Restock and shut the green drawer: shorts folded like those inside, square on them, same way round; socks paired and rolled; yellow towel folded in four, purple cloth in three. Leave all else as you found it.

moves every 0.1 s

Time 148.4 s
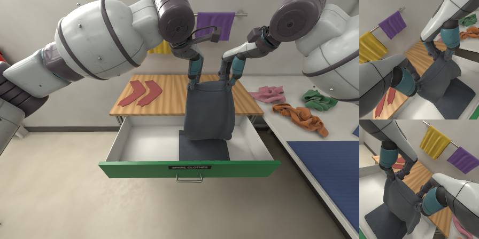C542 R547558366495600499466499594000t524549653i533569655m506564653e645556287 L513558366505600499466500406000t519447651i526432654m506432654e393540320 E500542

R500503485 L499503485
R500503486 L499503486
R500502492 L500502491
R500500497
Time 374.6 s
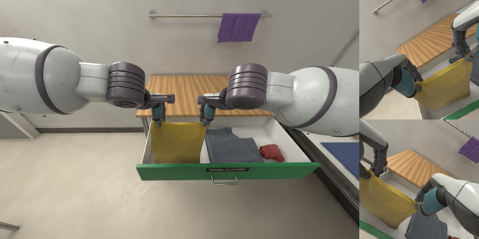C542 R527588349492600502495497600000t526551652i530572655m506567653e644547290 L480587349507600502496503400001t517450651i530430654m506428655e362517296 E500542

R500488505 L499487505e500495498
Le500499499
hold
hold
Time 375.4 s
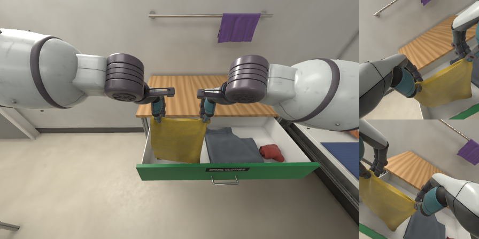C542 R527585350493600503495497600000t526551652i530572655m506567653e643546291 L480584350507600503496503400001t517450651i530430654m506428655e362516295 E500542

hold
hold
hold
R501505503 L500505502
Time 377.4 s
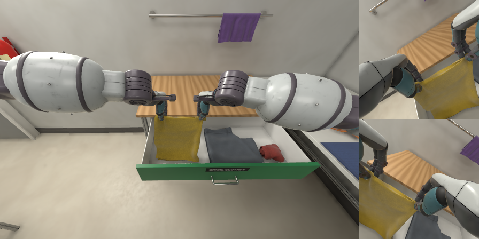C542 R527598369492600506495493600000t526551652i530572655m506567653e639552294 L480597369507600507496507400001t517450651i530430654m506428655e367524301 E500542

R500506513502500500500 L500505513
R501506513 L500505514
R501505514e497500503 L499505515501500500500
R500505515501500500500e498499503 L499505514502500500500
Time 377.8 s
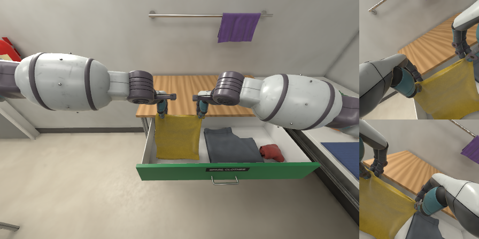C542 R527600374492599508495492600000t526551652i530572655m506567653e638553296 L480599374507599508496508400001t517450651i530430654m506427655e368524303 E500542

R500505514502500500500 L499505514
R501506514 L500505514
R501505513 L500504514501500500500
R501503509501500500500
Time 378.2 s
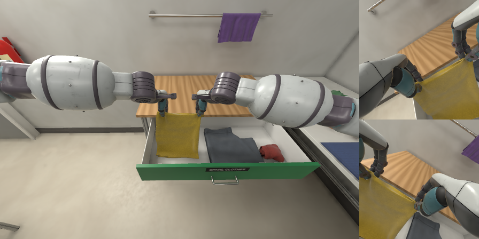C542 R527602381492599509495490599000t526551652i530572655m506567653e636554297 L480601381507599509496509401001t517450651i530430654m506427655e370526305 E500542

L499501503
R500500500 L499499500501500499500
hold
hold
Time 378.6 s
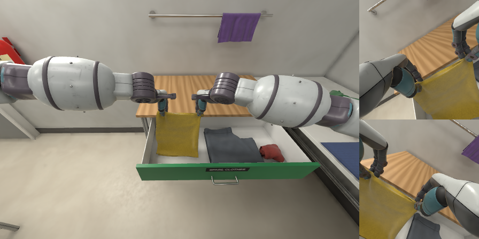C542 R527602382492599510495490599000t526551652i530572655m506567654e636555298 L480601381508599510496510401001t517450651i530430654m506427655e370527305 E500542

hold
hold
hold
hold
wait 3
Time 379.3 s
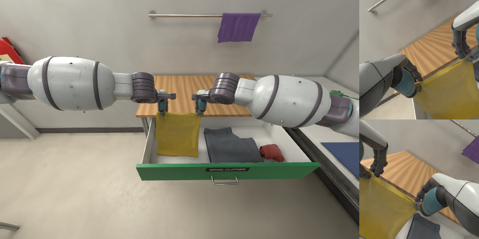C542 R527603382492599510495490599000t526551652i530572655m506567654e636555298 L480602381508599510496510401001t517450651i530430654m506427655e370527304 E500542

R501499506502499500500 L500499504502499500500
R501499513503499500500 L500499507503498500500
R500499516503499500500t500528488 L500499508503498500500e502499502
R500500515504498500500e498500502 L500499508504498500500e503498502
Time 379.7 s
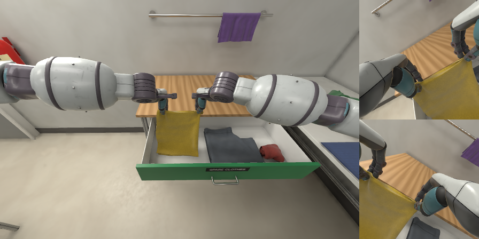C542 R527602387492599513493486599000t526551652i530572655m506568654e635555298 L480601384507599514499514401001t517450651i530430654m506427655e371526305 E500542

R501499513504498500500 L500499507504498500500
R501498512504499500500t500528487i499476490m500491496 L500499507504498500500
R500501509504499500500 L500500506504498500500
R500501509504498501500 L499500507504498500500
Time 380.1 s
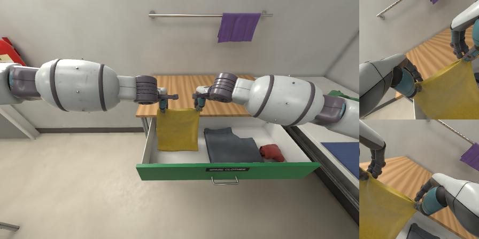C542 R527602391491598518492482598000t527551652i532572655m506567654e634556299 L480601387507598519501519402001t517450651i530430654m506427655e372527306 E500542

R501502508505499501500 L500502507504499500500
R501504506505500500500i496476490 L500504506504500500500
R501507505505501500500 L500507505505501500500
R500510505505501501500 L499510505505500500500
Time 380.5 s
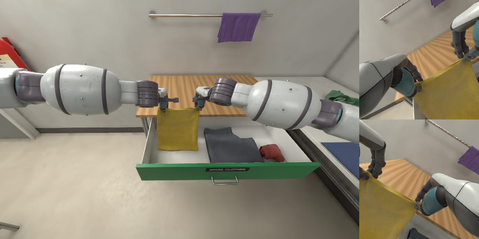C542 R527604395491596525492474596000t525552652i529572655m505567654e635558298 L480603390507596526502526403001t517450651i530430654m506427655e372530307 E500542

R500513504505501501500 L499514506505500500500
R501516504505501500500t501528487e500510497 L499515506505500500500e501510501
R501517503505501500500e500510497 L499517505505500500500
R501516501505501501500m501491495e501511496 L499516505505500500500
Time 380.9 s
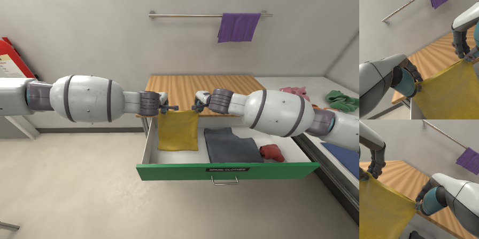C542 R527610396490594531493468594000t524552652i528572655m505567654e634563297 L480609393507594532502532405001t517450651i530430654m506427655e373535307 E500542

R501512499 L499512503
R501504500 L499504501502501500500
hold
hold
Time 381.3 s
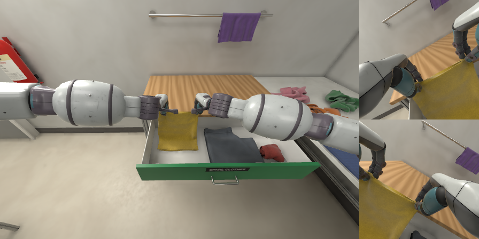C542 R527612396490594533493466594000t524552652i528572655m505567654e635565296 L480611394507594534501534406001t517450651i530430654m506427655e373537308 E500542

hold
L500500500
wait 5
R500506502502501500500 L499506502501500500500
R499512503504502500500 L498512505503500500500
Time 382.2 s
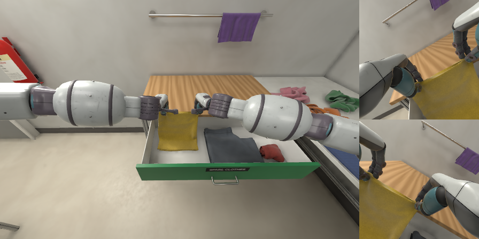C542 R527612396490594534494466594000t524552652i528572655m505567654e634565296 L480611394507594534501535406001t517450651i530430654m506427655e373538308 E500542

R499516503504502500500 L497515506504501500500
R499514503504501500500 L497514505505501500500e499510499
R498514502504501500500 L497513504505501500500
R498513500505502500500i501475489 L497513502505501500500
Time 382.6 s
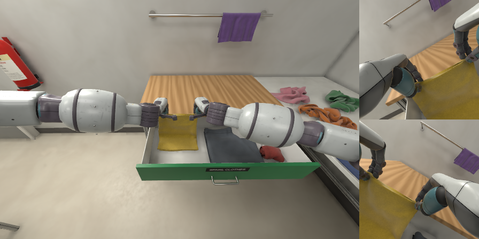C542 R526619398491591540496460592000t524552652i528572655m505567654e633571296 L479618396508591540500540409001t517450651i530430654m506427655e373543307 E500542

R499513499505502500500 L497514501504501500500
R499512500504501500500e497510498 L497513500504501500500
R499513499503501500500e498507498 L498512500503500500500
R499512498i496476490 L498512499502500500500
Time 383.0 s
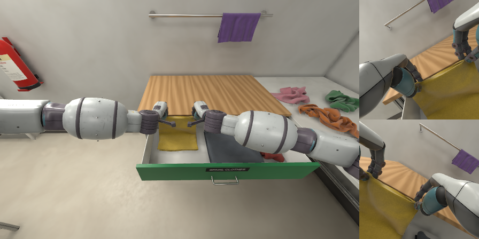C542 R525624398491589545498455589000t526552652i534571655m505567654e632576295 L478623397508589545499545411001t517449651i530430654m506427655e373548307 E500542

R499512497502500500500 L498512498502500499500
R498511496 L498511497
R498510496501500500500i492479491 L497510496501500500500e499505499
R499510495501500500500 L497509496502500500500e501504500
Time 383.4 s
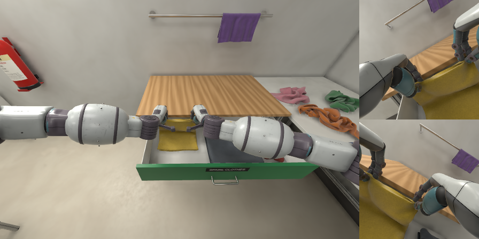C542 R525628397491588546498453588000t526552652i537568655m505567654e631579294 L478628396509588546499546411000t517449651i530430654m506427655e372552306 E500542

R499511494501500500500t500528487 L498509496e499507498
R500509495i498476489 L498510496e499507498
R500509494 L497510495
R500509493499500500500 L497509494499500500500
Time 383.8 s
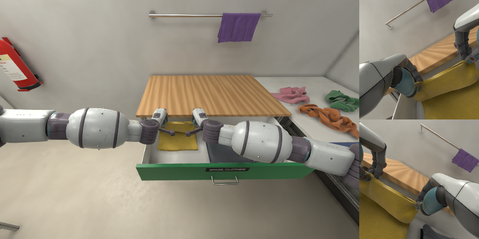C542 R524632395491588547498452588000t524553652i526571655m505566653e631582292 L477631394509588548499548412001t517449651i530430654m506427655e372554306 E500542

R501508493 L497508493
R501508492498500500500 L497507492498500501500
R501508491e501499499 L497508491498500501500
R501507491498500499500 L497507491498500500500
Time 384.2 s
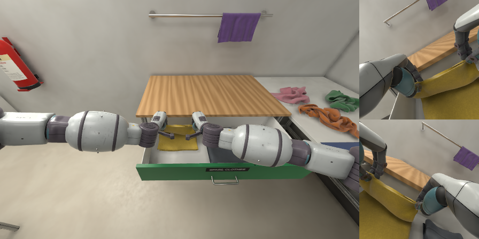C542 R523636391490589545498454589000t524553652i525571655m505566653e631583291 L477635391508589545499546411001t517449651i530430654m506427655e371555305 E500542

R501507491498500499500 L497508490498500500500
R501507491498501499500 L498507489498500500500
R502507490498501500500 L498508489498500500500e499499499
R502507490498500500500 L498508490498500501500e499500499
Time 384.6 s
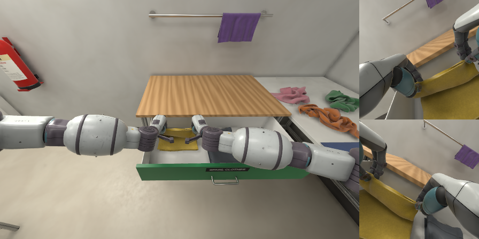C542 R523639387491590543498457590000t524553652i526571655m505566653e632584290 L476638386509590543499543410001t517449651i530430654m506427655e371556304 E500542

R502508490497500499500 L498508490497500501500e498501498
R501509490496500499500 L497509489496500500500e497502497
R501509490496500499500 L497508490496500500500e496500497
R502510489496500499500 L497509489497500500500e498500498
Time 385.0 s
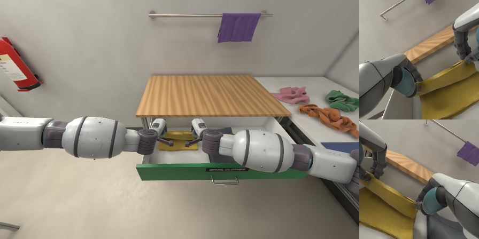C542 R522642383491591540497460592000t524552652i526571655m505566653e632584290 L476641382509592539499540408001t517450651i530430654m506427655e370557303 E500542

R502509489496500500500 L498509489497500501500e499500499
R502509489496500500500 L498509489496500501500
R502509490496500499500 L498509490496500500500
R501508491496500499500 L497508491496500500500
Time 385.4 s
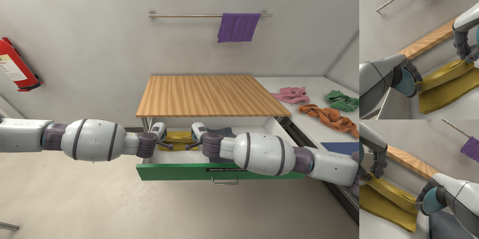C542 R522647377491594534496466594000t524552652i526571655m505566653e633585289 L476646377508594534498535406001t517450651i530430654m506427655e369558303 E500542

R501508492 L497508491
R502508492497500500500 L498508492497500501500
R502508492497500500500 L498508492497500501500
R502508493497500499500 L498508493497500500500m500512494
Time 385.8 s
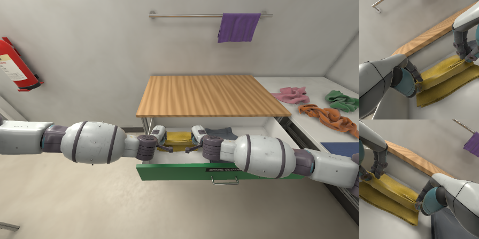C542 R522650374491595530496469595000t524552652i526571655m505566653e633586288 L476649373508595530498531405001t517450651i530430654m506427655e369559302 E500542

R502508493 L498508493497500500500e500499500
R502508493497501499500 L498508493
R502508494497501500500 L498507493498500501500
R502507495497500500500e501498501 L498508494497500501500
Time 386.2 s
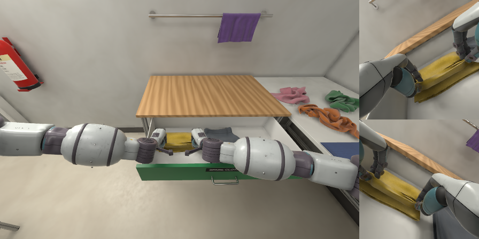C542 R522653371491596527496472596000t524552652i526571655m505566653e633587287 L476652371508596528497528404001t517450651i530430654m505427655e369560302 E500542

R502504497 L498504497
hold
hold
hold
R502501499i503476490 L498501499t508473489
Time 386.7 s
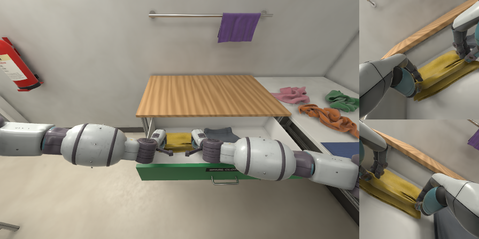C542 R522654370491596526496474596000t524552652i526571655m505566653e633586287 L476653369508596526497526404001t517450651i530430654m505427655e369560302 E500542

R502502498t500517492i503484493m501498498 L498501498t507483493i499511495m501507496
R502502498t499497499i504500498m501509501 L498501497t505502499i500497499m501497498
R502501498t498482501i504511499m501516501 L498501497t505516502i500488501m501490500
R502501497t496479502i502512500m500516502 L498501497t505518502i500487501m500490500
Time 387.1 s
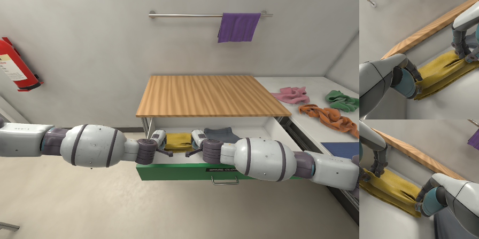C542 R523655369491596525496474597006t524548652i529573654m506574654e634586287 L475654369508596526497526404010t520455652i530425654m506424654e369560302 E500542

R501501497t497481502i501513501m500511501 Lt503517502i500489501m500491501
R500500497t499493500i500505500m500504500 L500500497t500507500i500496500m500497500
R500500498t500499500i500501500 Lt499501500
R500500498i500498500m500499500 L500501497t499498500i500502500m500501500
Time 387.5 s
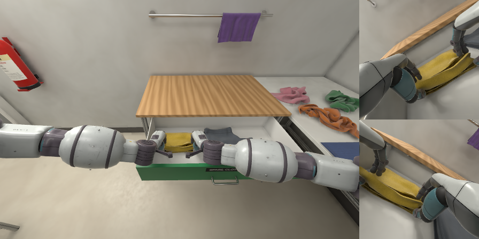C542 R523655368491596525496474597032t521532653i530584654m506584654e634586286 L475654367508596526497526404033t522469653i530415654m506416654e368560301 E500542

R500501497
Rt500501500i500499500 L500501498i500501500
R500500498 L500500498t500499500
L500500498
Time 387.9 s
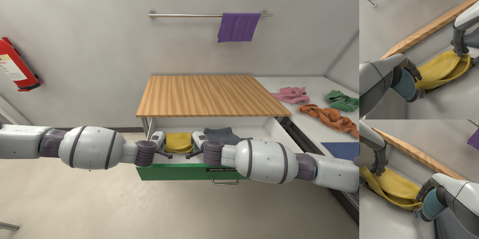C542 R523655367491596525496474597031t521532653i530583655m506584655e634587286 L475654367508596526497526403031t521468653i530417654m506416654e368561301 E500542

R500500499
hold
hold
R500500495499500500500 L500500495498500500500e500495501
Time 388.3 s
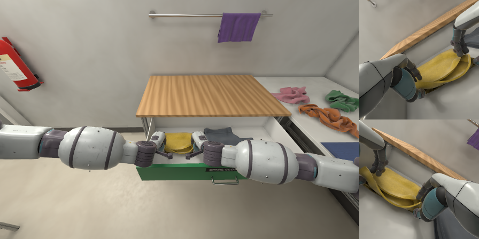C542 R523655366492596525496474597030t521533653i530583655m506584655e635587286 L475654366508596525497526403030t522467653i530417654m506416654e368561301 E500542

R500500490497500500500 L499500490496500500500e498493500
R501500488496500499500 L499499488496500500500e497494499
R501500488496500499500 L499499488496500500500
R500499489496499500500 L500499489496500500500
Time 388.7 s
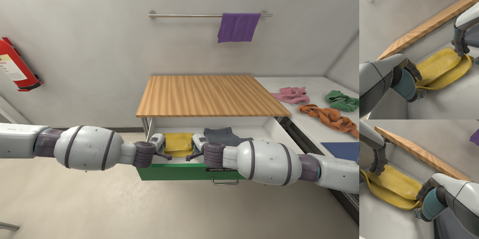C542 R523655361492598520496480598030t521533653i530583655m506583655e635586285 L475654361508598520497520402030t522467653i530417654m506416654e367558301 E500542

R501499490495499500500 L500499490496501500500
R501499491496500500500 L500499490496501500500
R500499491496500500500 L499499491496500500500
R500500492496500499500e501494503 L499499492496500500500
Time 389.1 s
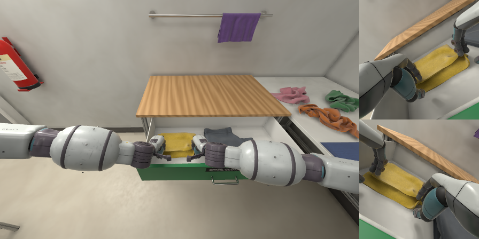C542 R523655357492599514495486599030t521533653i530583655m506583655e637585285 L475654356508599514497515401030t522467653i530417654m506416654e366557300 E500542

R500499493496500499500 L499499493495500501500
R500500494495500500500 L500499494495500501500
R500499495495499500500 L500499494496500500500
R501499496496499500500 L500498495496500500500e499493501
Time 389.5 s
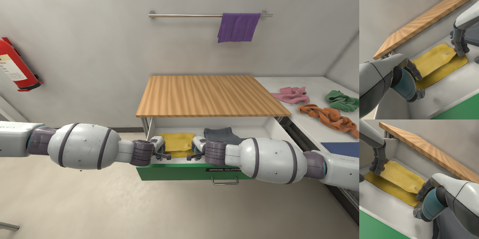C542 R523655354492599508494492600030t521533653i530583655m506583655e637583286 L474653353507599508496508400030t522467653i530417654m506416654e365556300 E500542

R500498496496500500500 L500498496496501500500e500491502
R500497496 L501496496497501500500
R500495496 L500495496
R500492496499500499500 L500492497499500500500
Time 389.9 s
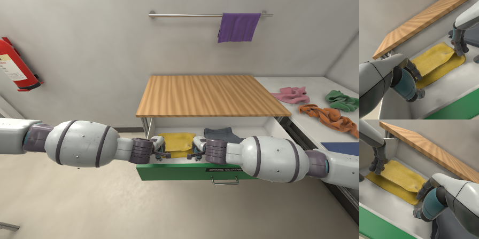C542 R524653352492600505495495600030t521533653i530583655m506583655e637582286 L474652352507600505496505400030t522467653i530417654m506416654e365553300 E500542

R500488497 L501490497
R500486498499500500500 L501488498499500500500
R501486499 L501486499
R501484500e503490502 L502484500e500489501
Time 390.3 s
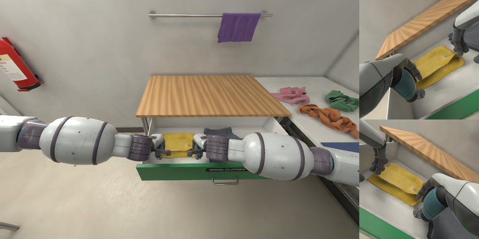C542 R524647351493600504495496600030t521533653i530583655m506583655e638579286 L475646351508600504496504400030t522467653i530417654m506416654e364551299 E500542

R501483501501500500500e503489503 L502484500501500500500e501489501
R501481502 L502481502
R502480502501500500500 L502479503501500500500
R503477503501500500500 L502477503502500500500
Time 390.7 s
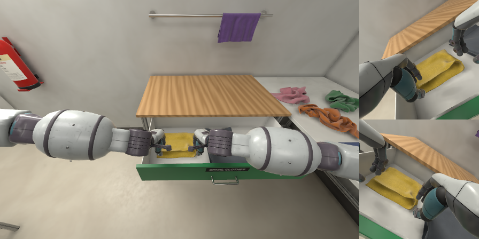C542 R524639352493600506495494600030t521533653i530583655m506583655e640575287 L476638352508600505496506400030t522467653i530417654m506416654e364546299 E500542

R503477503501500500500 L502477503e499487500
R502485502501500500500 L501485503
hold
hold
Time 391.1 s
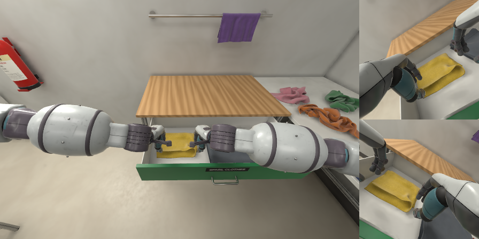C542 R525634353492599507495493600030t521533653i530583655m506583655e641573287 L476633353508600507496507400030t522467653i530417654m506416654e363543299 E500542

R500500501 L500500500
hold
hold
hold
L499499500
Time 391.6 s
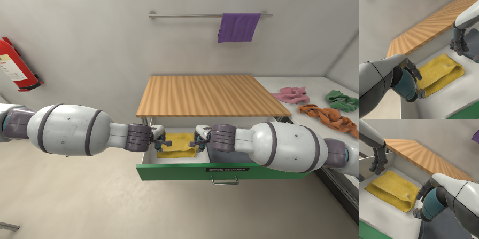C542 R525634353492599507495493600030t521533653i530583655m506583655e641573287 L476633352508600506496507400030t522467653i530417654m506416654e363543299 E500542

hold
hold
hold
R494507504501499500500t500496500i500504500m500504500 L500508503501500500500t500504500i500496500m500496500
R487515508502499500500t500493500i500507500m500507500 L500515507503501500500t500507500i500493500m500493500
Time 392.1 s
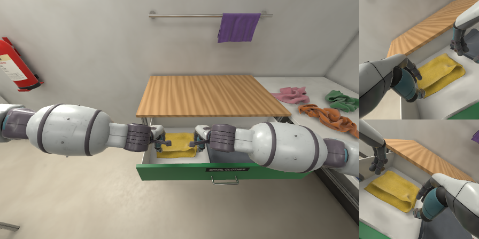C542 R524634354492599507494492600031t521532653i530584655m506584655e640573287 L476633353508599507496507400031t521468653i530416654m506416654e363543300 E500542

R485519509503499500500 L499518510503502500500
R486517508504498500500e490510507 L498517510503502500500
R489516506503498500500 L499516507503501500500e502509501
R491515505503498501500 L499516504504501500500e501510500
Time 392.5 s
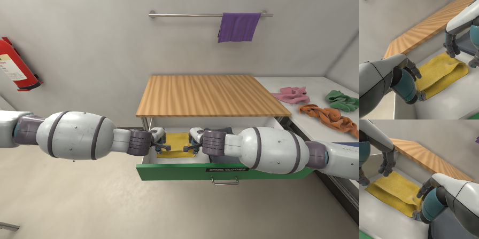C542 R519641357493599511492489599044t521526653i530590655m506590655e635578290 L476640356508599510493511401044t521474653i530410654m506410654e364548299 E500542

R494515503503499501500 L499516503504501499500e500510499
R496516502503499501500 L500516502503502499500e500510499
R498515501503499500500 L500514501502501500500
R499515499502499500500 L500515500502500500500
